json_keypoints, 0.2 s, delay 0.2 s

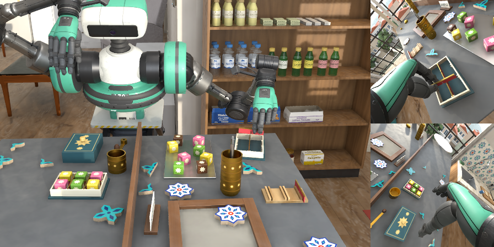R 423 -80 298, 0 0 -100, 100 0 0, 96, tips 15 -12 123, 21 106 124, 4 106 125, -13 107 122, -28 104 102. L 350 476 66, 0 0 -100, -99 16 0, 0, tips 14 -39 124, 24 -51 126, 6 -53 125, -10 -43 56, -21 -40 52. Base. Camera 1572 255 602, -92 -1 -39, -1 100 0
{"right": {"points": [423.3, -80.5, 418.3, 365.2, -80.5, 298.3, 481.2, -80.5, 298.2], "thumb": [14.9, -12.0, 123.1], "index": [21.1, 105.6, 124.2], "middle": [3.9, 106.3, 125.3], "ring": [-12.5, 106.7, 121.6], "little": [-28.1, 104.4, 102.2]}, "left": {"points": [350.2, 476.4, 186.1, 340.3, 477.5, 66.1, 360.1, 474.3, 66.1], "thumb": [14.5, -39.4, 124.1], "index": [23.8, -51.4, 125.8], "middle": [5.9, -53.3, 125.1], "ring": [-9.7, -42.5, 56.3], "little": [-21.0, -39.9, 52.4]}, "base": [0.0, 0.0, 0.000]}

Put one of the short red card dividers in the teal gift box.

{"right": {"points": [423.3, -80.5, 418.3, 365.2, -80.6, 298.3, 481.2, -80.5, 298.2]}, "left": {"points": [342.8, 476.7, 176.0, 340.2, 475.9, 55.6, 360.0, 473.8, 56.8], "thumb": [15.8, -50.2, 120.1], "index": [22.5, -45.7, 123.8], "middle": [5.6, -48.4, 122.8], "ring": [-9.9, -42.0, 56.7], "little": [-20.4, -39.9, 52.8]}}
